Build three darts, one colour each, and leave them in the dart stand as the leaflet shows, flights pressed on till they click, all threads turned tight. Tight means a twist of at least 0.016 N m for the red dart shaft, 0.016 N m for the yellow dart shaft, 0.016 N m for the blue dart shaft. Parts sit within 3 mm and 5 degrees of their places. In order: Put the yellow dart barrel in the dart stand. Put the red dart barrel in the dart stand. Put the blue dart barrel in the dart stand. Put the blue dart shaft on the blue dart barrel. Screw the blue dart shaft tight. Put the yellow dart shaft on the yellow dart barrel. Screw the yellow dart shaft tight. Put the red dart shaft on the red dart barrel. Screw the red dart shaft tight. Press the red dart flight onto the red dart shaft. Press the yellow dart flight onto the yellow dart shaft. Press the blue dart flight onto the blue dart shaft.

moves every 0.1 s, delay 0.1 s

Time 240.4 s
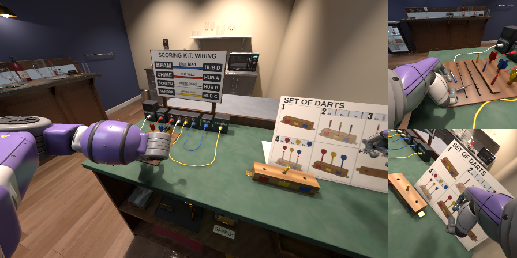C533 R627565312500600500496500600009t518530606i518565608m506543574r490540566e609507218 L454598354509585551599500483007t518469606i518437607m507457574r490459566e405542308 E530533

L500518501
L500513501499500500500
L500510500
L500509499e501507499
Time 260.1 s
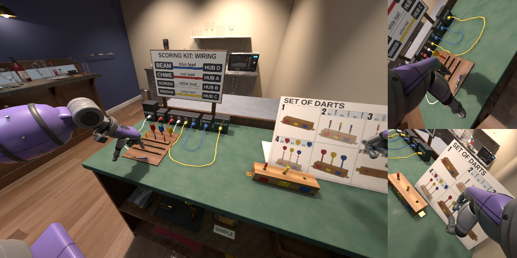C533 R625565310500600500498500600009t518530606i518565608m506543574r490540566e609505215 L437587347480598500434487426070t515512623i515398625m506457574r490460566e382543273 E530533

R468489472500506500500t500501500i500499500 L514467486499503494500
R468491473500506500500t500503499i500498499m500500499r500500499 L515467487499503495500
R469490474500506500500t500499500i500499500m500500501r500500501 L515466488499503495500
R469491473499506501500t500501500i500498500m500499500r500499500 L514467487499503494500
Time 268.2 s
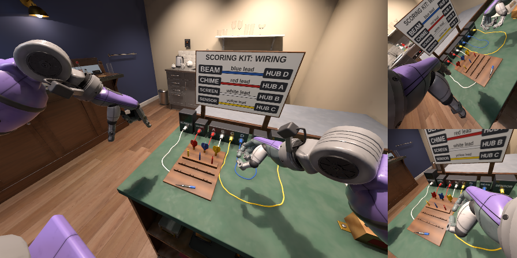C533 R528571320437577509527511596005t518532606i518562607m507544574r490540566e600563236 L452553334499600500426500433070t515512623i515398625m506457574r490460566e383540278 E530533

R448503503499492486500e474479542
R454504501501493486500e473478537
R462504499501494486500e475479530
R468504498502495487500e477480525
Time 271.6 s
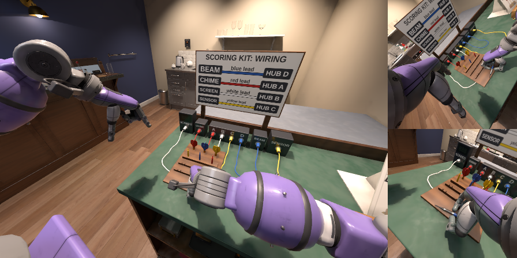C532 R496606319473596503511500599005t518533606i518562607m507544574r490540566e575562261 L452553334500600500426500433070t515512623i515398625m506457574r490460566e383540278 E530533

R500501500t500504501i500496501
hold
Ri501495500
R500501499t500502500i501495500
Ri501495500
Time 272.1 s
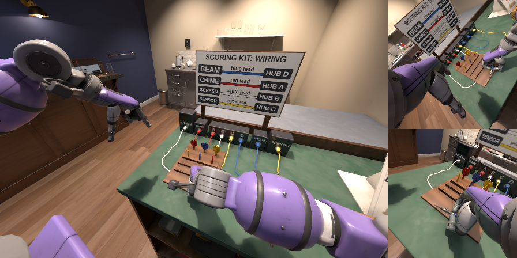C532 R496606320473596503511500599000t518536606i518558608m507544574r490540566e575561261 L452553334500600500426500433070t515512623i515398625m506457574r490460566e383540278 E530533

Rt500497500i500499500
R500500500t500499498i500498498m500500499r500500499
Rt500503497i500497497m500500497r500500497
R500500500i500496498
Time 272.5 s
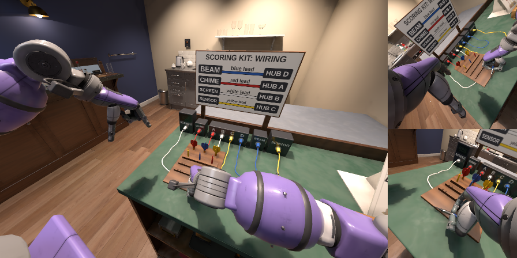C533 R496606319473596503511500599000t518535606i519555608m507544574r490540566e575561261 L452553334500600500426500433070t515512623i515398625m506457574r490460566e383540277 E530533

Rt500504499i501496499m500500497r500500497
Rm500500497r500500497
Rt500502500i500498499m500500497
Rt500501500m500500497r500500497
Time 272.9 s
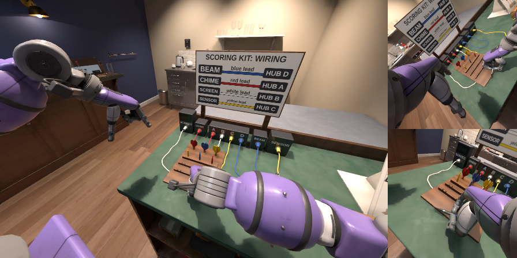C533 R496606319473596503511500599000t518536605i519554607m507544570r490540562e575561261 L452553334500600500426500433070t515512623i515398625m506457574r490460566e383540278 E530533

R500498500r500501498
R500495500
R500489500r500501500
R500483500
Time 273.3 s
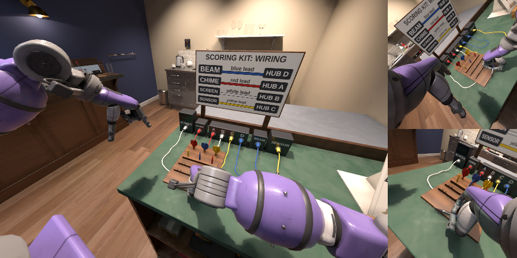C533 R496605319473596503511500599000t518536606i519554607m507544567r490541559e576561261 L452553334500600500426500433070t515512623i515398625m506457574r490460566e383540277 E530533

R500484500
hold
R500498500
hold
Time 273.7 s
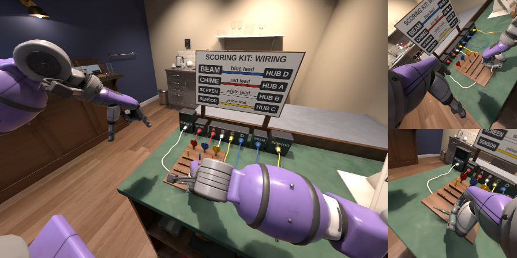C533 R496600319473596503511500599000t518536606i519554607m507544567r490542559e576559262 L452553334500600500426500433070t515512623i515398625m506457574r490460566e383540278 E530533

hold
E492501
E471503
E438506
E405509
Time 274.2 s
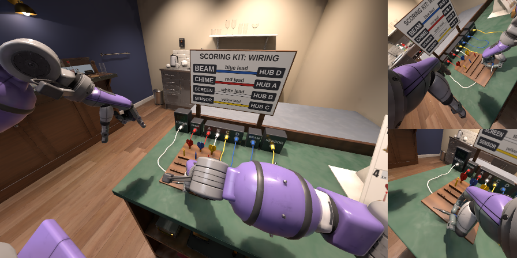C533 R490600319473596501505500600000t518536606i519554607m507544567r490542559e574558267 L445553331499600500430500428070t515512623i515398625m506457574r490460566e380540270 E527533

E378511
E364513
E365513
E380511
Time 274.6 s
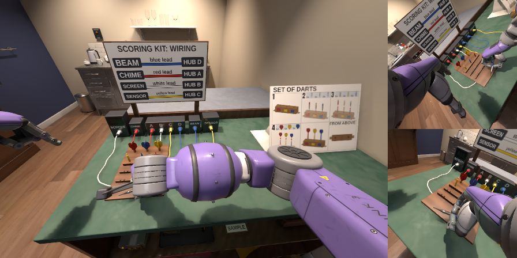C536 R448599304475596488457500590000t518536606i519554607m507544567r490542559e546557298 L403552293499600500473500404070t515512623i515398625m506457574r490460566e375539208 E498536

E410508
E447505
hold
hold
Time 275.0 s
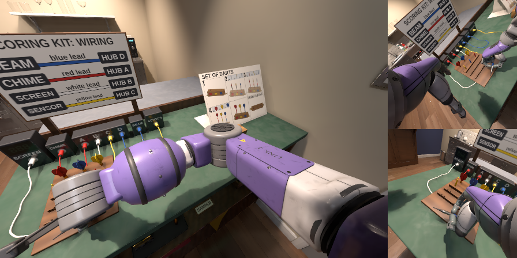C538 R424598280481596480427500568000t518536606i519554607m507544567r490542559e517557311 L386551254499600500510500401070t515512623i515398625m506457574r490460566e391538164 E477538

hold
hold
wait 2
R503483503501499500500 L513503514503500500500t500497501i500503500
R507466506502498500500e503478509 L525506527505501499500t500495501i500504500
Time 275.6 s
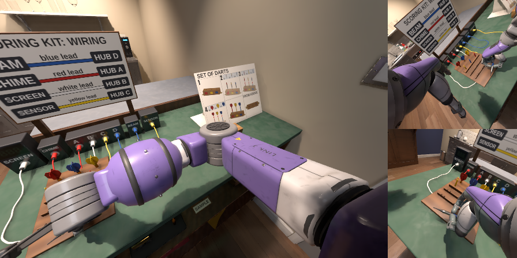C538 R423598279482596480425500567000t518536606i519554607m507544567r490542559e516557311 L385551252499600500512500401070t515512623i515398625m506457574r490460566e392538162 E476538

R513456511504497500500t500502499m500500501e508470512 L531507533506501499500t500496501i500503500
R517455514506496500500r500500501e514469513 L530506533506501499500t500495501i500499499
R520458515506494499500t500503499i501497499 L530506533506501499500t500494500i500497498
R521464516505492499500m500500499r500500499 L530507533506501499500i500496498
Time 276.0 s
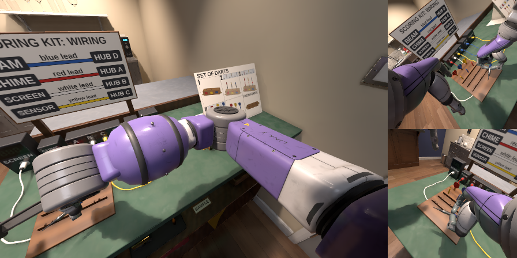C538 R428581283482597485423496563000t518536606i519554607m507544568r490542560e520546316 L397554265500600507511507401061t515507624i515407627m506457574r490460566e388534168 E476538

R522476518501489498500t500504499i501496498m500501498 L530507533507500499500t500496500i500491498
R524487519498486498500t500503499i500497498m500500497r500501498 L530507532507500498500t500495500
R525494519496483497500t500502499m500500499r500500499 L531507533507501498500t500495500
R526498519496482497500 L531507534507501499500t500495500
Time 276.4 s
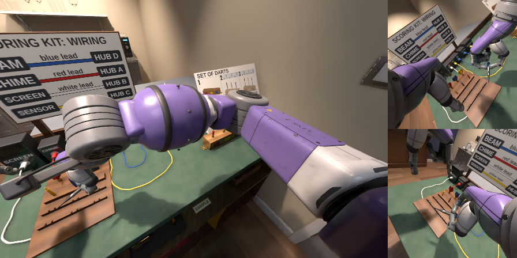C538 R438570290487598485414496551000t518536606i519554608m507544566r490542559e532539320 L410557279502599516510516402057t515501624i515401626m506457574r490460566e384529179 E476538

R526501520496482498500t500503499r500500501 L530507533506501499500t500495500
R526501521496483500500t500502499e536502501 L530507532506501499500t500495500e493487541
R528500522497483502500t500503499 L530507533507501499500t500495500e496488542
R529500522498484503500r500500499 L530506533507501499500t500496500e499491545
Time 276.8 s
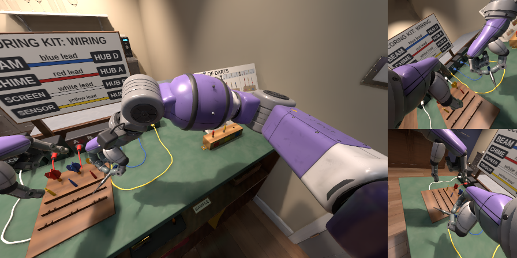C538 R449570298494597477404500526000t518536606i519554608m507544566r490542559e548540321 L423560293504597524509524403051t516494624i515399625m506457574r490460566e380524195 E476538

R530501523500485505500t500504498i501496498m500500499 L530507533507500499500t500496500
R530500524501486508500m500501498r500500498 L530507533507500499500t500496500
R532501525502486510500t500505497i501495497r500501498 L531507533507501499500
R534501526503487512500m500501498 L531507533506501499500t500497500e510503547
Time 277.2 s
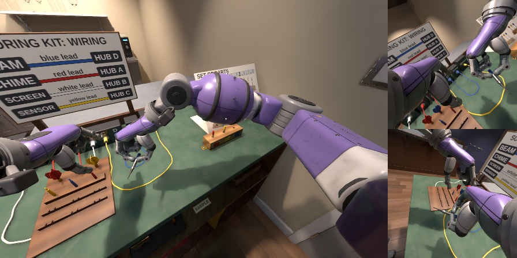C538 R462570308491597475400492505000t518536606i519554608m507544565r490542558e562543319 L436563308506594534509533406046t516489624i515399625m506457574r490460566e381522215 E476538

R533501525505489513500i501494497 L530507533506501499500e513504545
R534500526506491513500r500500499 L530507533507501499500t500498500
R534500527508492512500 L531508533507501499500t500498500
R534501527510494511500 L530508533506500499500
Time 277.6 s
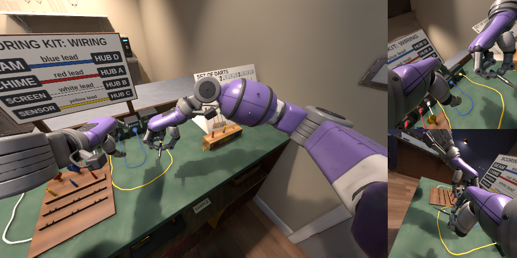C538 R476571319477595480404474487000t518536606i519554608m507545563r490543556e578548313 L449567323508590542508541409044t516486624i515399625m506457574r490460566e386525235 E476538

R534501527513496512500t501505498i501495497 L530507533506501499500t500498500e521511538
R534501527514498512500t500503499i500497498m500500501r500500501 L530507533507501499500e522512535
R535501526515499511500m500499502r500499502 L531507533507501499500e526516534
R534500526515499510500m500499503r500499503 L530506533507500499500t500498500e527515531
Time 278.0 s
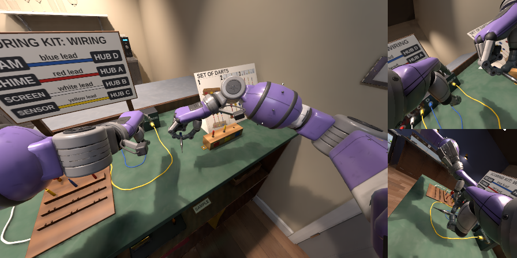C538 R490570331462592494411462476000t518536606i519554608m507545563r490543556e590550305 L462569336510586549507549413042t516484624i515399625m506457574r490460566e395529251 E476538

R533502526515499509500m500499503r500499503 L530508533507500499500t500499500i500503501e528516529
R532502526516500509500 L530508533507501499500t500502500i500501500e529518526
R532501525517501507500 L530508533506501499500t500499500i500503500e532516525
R531501524517501505500 L530507533506501499500e533515523
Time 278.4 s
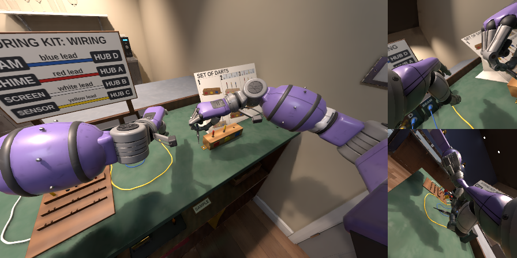C538 R503570343449585514417456466000t518536606i519554608m507544566r490542559e600549297 L475571351511581557507557418040t516484625i515401626m506457574r490460566e407536264 E476538

R530501523518502504500 L530507533507501499500e535517521
R529502522518502503500 L527507531506501499500e533515517
R529502521518502501500 L517504519504500499500t499499500e521509510
R528502521519503500500 L506502507i500492498
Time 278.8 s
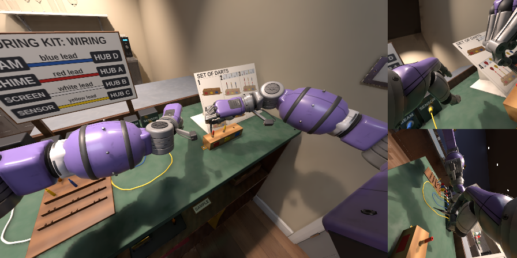C538 R516570353445575536419460457000t518536606i519554608m507544567r490542559e606546291 L488574365513576564507563423036t516483625i515407627m506457574r490460566e422542273 E476538

R527501520519503500500 L499500500501500500500t500498500
R527501520519503501500
R528502521518503501500 Lt500498500
R528503522518503500500 Lt500498500
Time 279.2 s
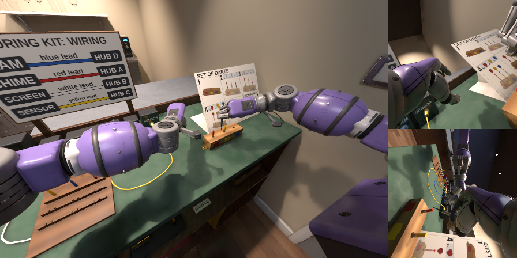C538 R528570363446561557417473451000t518536606i519554608m507544567r490542559e610543287 L490575367514575565507565424038t515481625i515400626m506457574r490460566e424543274 E476538

R527505521518502500500
R528509521518501500500e499514498
R528516522516498500500e491532502 Lt500499500
R526523521514496500500e484541506
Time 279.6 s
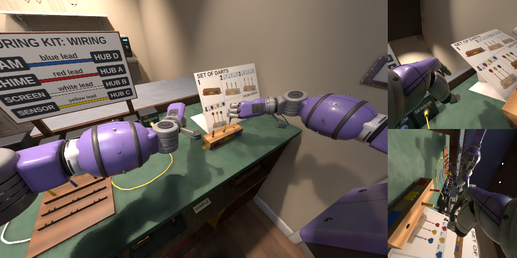C538 R540571373447544573416485448000t518536606i519554608m507544567r490542559e611544285 L490575367514575565507565424036t515479625i515400626m506457574r490460566e424543273 E476538

R516517513508497500500m500500501
Ri501496498 Li500502501
Rt501504498m500500499r500500499 Lt500502500i499500500
Rt500502499i500497498 Lt500499500i500502500
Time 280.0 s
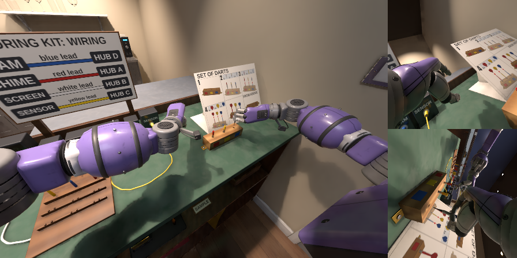C538 R548578378444534576418492443000t518536606i519554608m507544567r490542559e607555286 L490575367514575565507564424035t515479625i515400626m506457574r490460566e424544273 E476538

Rm499500500 Lt500499500i500502500
Rr500500501 Lt500499500i500503500
Rt500503499m500500501 Lt500499500i500503500
Lt500499500i500503500
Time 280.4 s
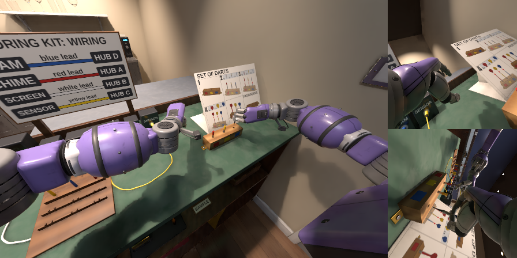C538 R547578378444534576418492443000t518536606i519554608m506544567r490542559e607555286 L490575367514575565507565424033t515478625i515404626m506457574r490460566e424544273 E476538

Li500503500
Lt500499500i500503500
Lt500498500
Li500502500
Lt500498500i500502500
Lt500497500i500502500
Li500502500
Lt500497500i500502500
Lt500497500i500502500
Lt500497500i500502500
Lt500497500i500502500
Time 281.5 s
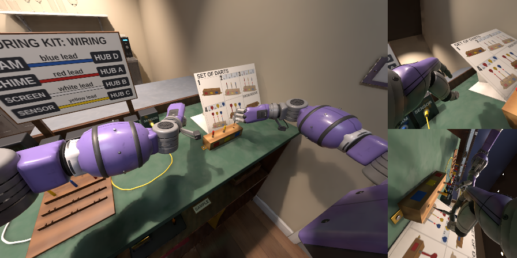C538 R547578378444534576418492443000t518536606i519554608m507544567r490542560e607555286 L490575367514575565507565424022t515471625i515413626m506457574r490460566e424544273 E476538

Lt500497500i500503500
Lt500497500
Lt500497500i500502500
Lt500497500i500503500
Lt500497500
Lt500496500i500503500
Li500504500
R499505499501499498500 Lt500496500
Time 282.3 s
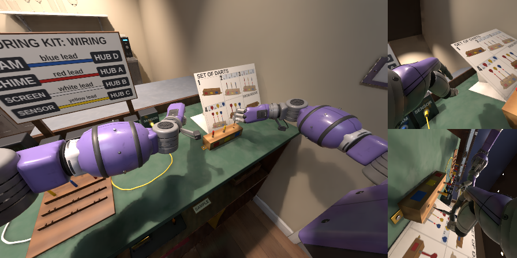C538 R547578378444534576418492443000t518536606i519554608m507544567r490542560e607555286 L490575367514575565507565424012t515464625i515418626m506457574r490460566e424544273 E476538

R499512498501497495500e496508502 Lt500496500i500505500
R499517498501497494500e494513501 Lt500496500i500505500
R500519499e493517499 Lt500496500i500506500
R500518499e493516498 Lt500496500i500507500
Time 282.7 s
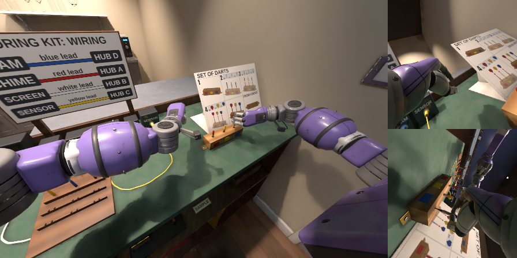C538 R547583378444537574420498441000t518536606i519554608m507544567r490542560e605558287 L490575367514575565507565424004t515460625i515424626m506457574r490460566e424543273 E476538

R500516500e494513497 Li500507500
R500512500e494511499 Li499507500
R500511500e494511500 Li500507499
R500508500 Li500508500
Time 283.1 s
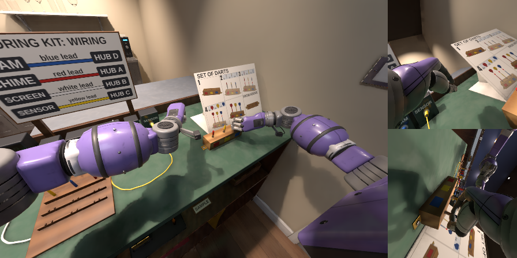C538 R547589378444537574420498441000t518536606i519554608m507544567r490542560e603564286 L490575367514575565507565424000t516457625i515433626m506457574r490460566e424544273 E476538

Li500507500
Li500506500
Li501507500
Rt500502499m500500501 Li501507500
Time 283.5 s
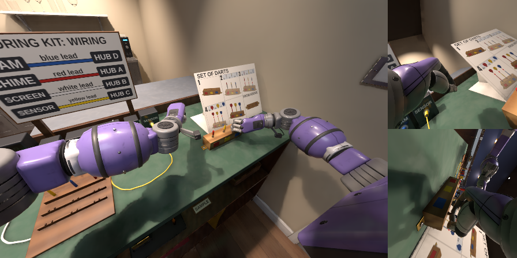C538 R547591378444537574419498441000t518536606i519554608m507544567r490542560e602566286 L490575367514575565507565424000t515457625i516441626m506457574r490460566e424543273 E476538

Rt500501499i500499499 L492498492498500500500i501507499
Rt500499500i500501500m500500499 L480495479496499501500t500496499i501506498
R500499500m500500499 L471493470495499501500t500492497i501509497m500500498r500500498e467486482
Rt500498500i500502500 L469493466494499501500t500494498i501505498m500500497r500500497e465483479
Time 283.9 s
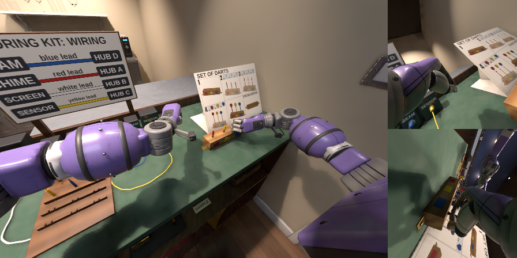C538 R547591378444537574420498441000t518535606i519555608m507544567r490542560e602566286 L484573361513577562508562422000t515458625i516446626m506457574r490460566e419542271 E476538

R500496500t500497500i500502500 L470493466493500501500m500500497r500500497e467483477
R501493499t500496500i499504500e502500498 L470493466493500501500m500500497r500500497e469484474
R502487497t500494502i499508500m500500503r500499503e503500496 L469492467494499501500m500500497r500499498e471483472
R503482495t500497500m500500505r500499504e505497495 L469493467493499501500t500496498r500499498
